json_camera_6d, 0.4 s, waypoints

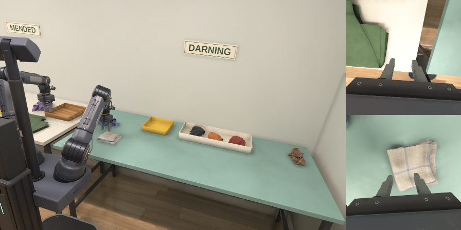R -507 106 1648, -8 92 39, 92 22 -33, 51. L -932 -39 1627, -8 92 39, 96 18 -22, 40. Base. Camera 861, 8 -92 -40
{"right": {"position": [-0.507, 0.106, 1.648], "rotation": [0.385, -0.338, 0.859, 0.920, 0.216, -0.328], "gripper": 0.051}, "left": {"position": [-0.932, -0.039, 1.627], "rotation": [0.274, -0.360, 0.892, 0.959, 0.178, -0.223], "gripper": 0.040}, "base": [0.000, 0.000, 0.000]}

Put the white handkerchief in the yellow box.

{"right": {"position": [-0.530, 0.103, 1.649], "rotation": [0.361, -0.343, 0.867, 0.930, 0.207, -0.305], "gripper": 0.051}, "left": {"position": [-0.932, -0.039, 1.627], "rotation": [0.274, -0.360, 0.892, 0.959, 0.178, -0.223], "gripper": 0.040}, "base": [0.000, 0.000, 0.000]}
